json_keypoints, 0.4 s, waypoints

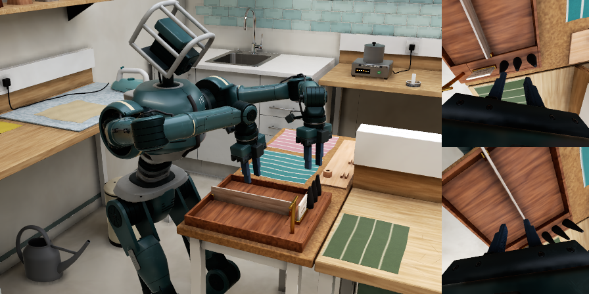R 401 -20 1017, 4 17 -98, 4 98 17, 35. L 523 130 1041, 7 -3 -100, 21 98 -1, 37. Base. Camera 1212 -1123 1642, -60 71 -36, 76 65 0
{"right": {"points": [395.7, -40.4, 1134.9, 400.0, -47.0, 1012.0, 402.0, 7.2, 1021.5]}, "left": {"points": [514.9, 132.7, 1160.2, 529.2, 157.7, 1040.2, 517.1, 101.6, 1040.8]}, "base": [0.0, 0.0, 0.000]}

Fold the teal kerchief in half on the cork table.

{"right": {"points": [323.4, 121.1, 1145.4, 320.5, 95.4, 1025.0, 326.9, 150.2, 1025.8]}, "left": {"points": [527.0, 115.7, 1146.8, 529.8, 143.8, 1026.7, 522.6, 86.8, 1026.9]}, "base": [-0.2, 0.0, 0.000]}
